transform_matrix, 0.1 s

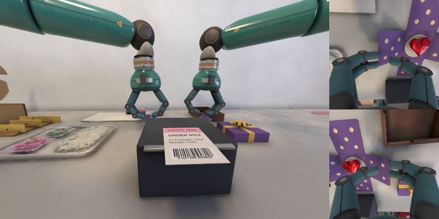R 518 -222 40, 1 5 -100, -19 -98 -5, 20, tips 0 -19 129, 12 18 131, -12 18 130. L 520 -36 39, -1 -6 -100, -20 -98 6, 19, tips 0 19 130, 12 -18 130, -12 -18 130. Base. Camera 179 -19 140, 96 -19 -21, -20 -98 0
right matrix: 0.981 -0.193 0.015 0.518 -0.194 -0.980 0.050 -0.222 0.005 -0.052 -0.999 0.040; gripper: 0.020; thumb: 0.000 -0.019 0.129; index: 0.012 0.018 0.131; middle: -0.012 0.018 0.130
left matrix: 0.981 -0.195 -0.011 0.520 -0.196 -0.979 -0.055 -0.036 0.000 0.056 -0.998 0.039; gripper: 0.019; thumb: 0.000 0.019 0.130; index: 0.012 -0.018 0.130; middle: -0.012 -0.018 0.130
base: 0.000 0.000 0.000

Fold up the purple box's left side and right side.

right matrix: 0.981 -0.192 0.013 0.520 -0.192 -0.980 0.052 -0.211 0.003 -0.053 -0.999 0.050; gripper: 0.016; thumb: 0.000 -0.018 0.130; index: 0.012 0.014 0.129; middle: -0.012 0.014 0.130
left matrix: 0.980 -0.196 -0.011 0.517 -0.197 -0.979 -0.058 -0.048 0.001 0.059 -0.998 0.050; gripper: 0.016; thumb: 0.000 0.018 0.130; index: 0.012 -0.014 0.129; middle: -0.012 -0.014 0.129
